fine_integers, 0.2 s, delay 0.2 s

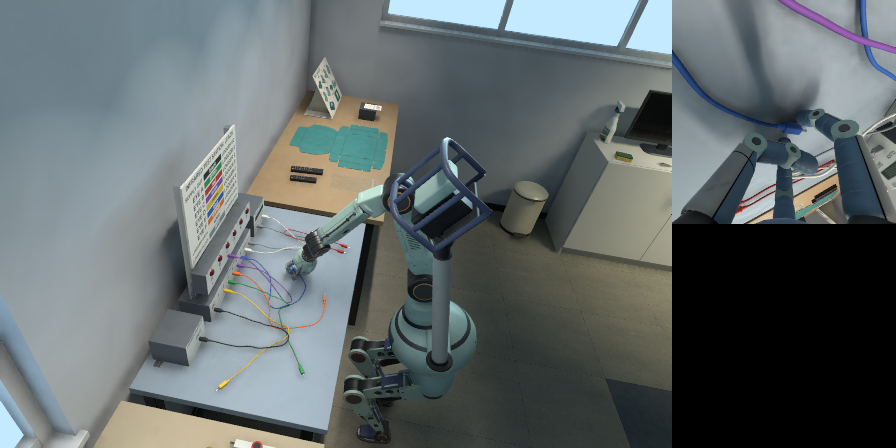R 439 -66 12, 31 -30 -90, 65 -62 43, 33, tips 0 27 108, 22 11 148, -19 12 146. Base. Camera 212 1174 1236, 6 -79 -61, -98 -16 10
43950,-6604,1244,25000,10720,2417,3333,0,2665,10761,2204,1139,14766,-1926,1169,14618,0,0,0

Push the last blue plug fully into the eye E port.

43957,-6591,1254,24996,10724,2415,544,0,2649,10696,632,411,14253,-607,380,14252,0,-1,0
